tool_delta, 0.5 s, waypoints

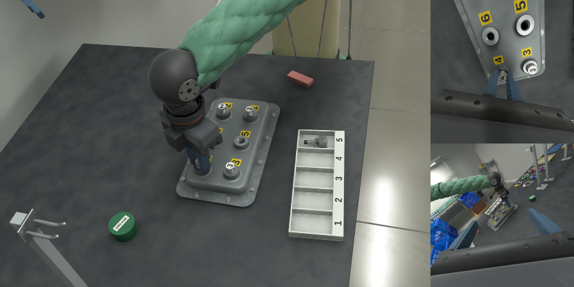R -384 433 846, 62 27 -74, -79 27 -56, 110. L -131 657 553, 0 100 0, 70 0 -71, 19. Camera 718, -11 74 67, 99 15 0

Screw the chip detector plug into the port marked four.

R500500500500500500500 L500500500500500491510
